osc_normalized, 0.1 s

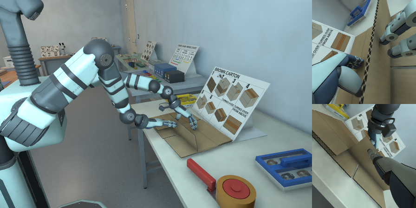R 527 -79 815, 30 1 -95, 95 7 30, 23, tips 46 88 62, 22 118 85, 3 129 85, -14 121 83. L 677 -41 804, 1 -2 -100, -75 67 -2, 81, tips 13 6 103, 18 -89 104, 3 -90 105, -11 -90 102. Base. Camera 277 -795 1282, 29 88 -38, 94 -33 -5

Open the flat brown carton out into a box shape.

[0.000, 0.000, 0.000, 0.000, 0.000, 0.000, 0.36, 0.000, 0.000, 0.000, 0.000, 0.000, 0.000, 0.000, 0.000, 0.000, 0.000, 0.000, 0.000, 0.000, 0.000, 0.000, 0.000, 0.000, 0.000, -0.67, 0.000, 0.000, 0.000, 0.000, 0.000, 0.000, 0.000, 0.000, 0.000, 0.000, 0.000, 0.000, 0.000, 0.000, 0.000]
